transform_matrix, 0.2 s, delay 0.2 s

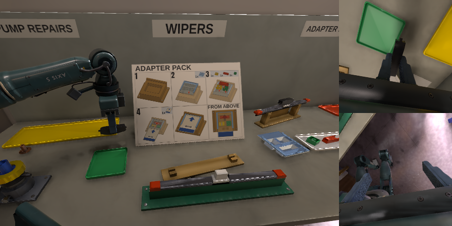R 285 -304 260, 0 0 -100, 0 -100 0, 110. L 408 375 103, -3 4 -100, 70 71 1, 17. Base. Head 24 29. Camera 112 37 384, 80 36 -49, 41 -91 0
right matrix: 1.000 -0.002 0.000 0.285 -0.002 -1.000 0.000 -0.304 0.000 0.000 -1.000 0.260; gripper: 0.110
left matrix: -0.713 0.701 -0.033 0.408 0.699 0.714 0.043 0.375 0.054 0.008 -0.999 0.103; gripper: 0.017
base: 0.000 0.000 0.000
head: 0.420 0.508

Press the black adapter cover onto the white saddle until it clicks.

left matrix: -0.692 0.722 -0.026 0.400 0.721 0.692 0.031 0.339 0.041 0.003 -0.999 0.104; gripper: 0.008
